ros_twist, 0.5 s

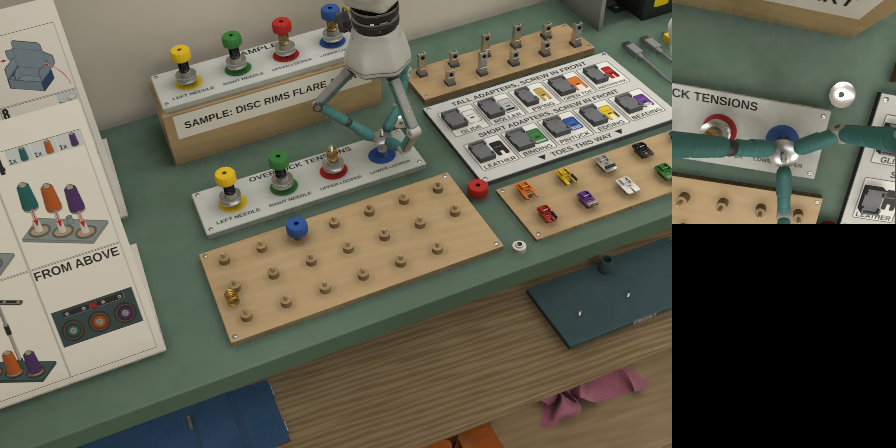R 171 -741 10, 0 -1 -100, -98 20 0, 22, tips 0 -17 166, 16 8 167, -15 9 167. Base. Camera 368 112 732, -10 -71 -70, -97 22 -9

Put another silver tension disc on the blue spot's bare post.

twist: {linear: {x: 0.001, y: -0.002, z: -0.022}, angular: {x: 0.00, y: 0.00, z: 0.00}}
gripper: {position: 0.007}
thumb: {thumb_x: 0.000, thumb_y: 0.000, thumb_z: 0.000}
index: {index_x: -0.002, index_y: 0.002, index_z: 0.000}
middle: {middle_x: 0.000, middle_y: 0.000, middle_z: 0.000}
cmd_vel: {linear: {x: 0.000, y: 0.000}, angular: {z: 0.000}}
